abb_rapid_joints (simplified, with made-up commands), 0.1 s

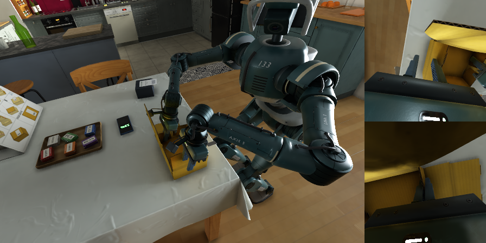R joints 87 14 -94 82 70 -78 68, 550 -18 784, 31 0 -95, 3 -100 1, 2. L joints 87 49 -77 98 84 -88 51, 522 219 874, 22 -10 -97, 4 -99 11, 32. Torso joints 254. Base. Camera 625 580 1392, -21 -73 -66, -93 35 -9
T_ROB_R: MoveAbsJ [86.5,14.4,-93.8,82.1,70.1,-78.4,68.4], v10, fine, tool0;
T_ROB_R: g_MoveTo 2.2;
T_ROB_L: MoveAbsJ [86.7,48.7,-77.0,98.1,83.6,-88.3,51.4], v10, fine, tool0;
T_ROB_L: g_MoveTo 32.5;
Set_torso [253.8];
Set_base [0.0,0.0,0.0];

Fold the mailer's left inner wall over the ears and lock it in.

T_ROB_R: MoveAbsJ [86.0,14.9,-94.2,82.6,69.5,-77.5,68.2], v40, fine, tool0;
T_ROB_R: g_MoveTo 0.0;
T_ROB_L: MoveAbsJ [88.9,43.6,-80.5,97.5,80.7,-91.2,55.2], v300, fine, tool0;
T_ROB_L: g_MoveTo 45.0;
Set_torso [254.9];
Set_base [-0.1,-0.1,0.0];
